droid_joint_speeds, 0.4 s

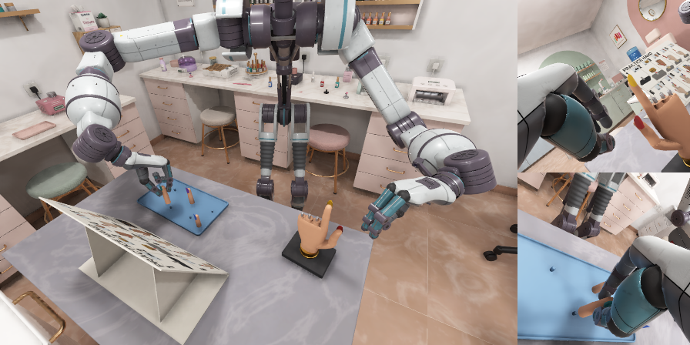R joints 103 71 -103 97 125 -75 -123, 561 -390 100, 16 14 -98, -70 72 -1, 2, tips 22 42 152, 24 74 154, 9 54 79. L joints 40 37 -7 95 101 -57 -57, 748 240 194, 36 -57 -74, -40 63 -67, 10, tips 22 -43 153, 30 -73 155, 6 -73 155. Torso joints 500. Base. Camera 1125 47 646, -77 -13 -62, -13 99 -6

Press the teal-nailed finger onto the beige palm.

[0.05, 0.04, 0.03, 0.20, 0.01, 0.38, 0.61, 1.00, 0.000, 0.000, 0.000, 0.000, 0.000, 0.000, 0.000, 0.000, 0.000, 0.00, 0.00, 0.00, -0.01, 0.00, 0.00, -0.01, 0.92, 0.000, 0.000, 0.000, 0.000, 0.000, 0.000, 0.000, 0.000, 0.000, 0.002, 0.000, 0.000, 0.000]
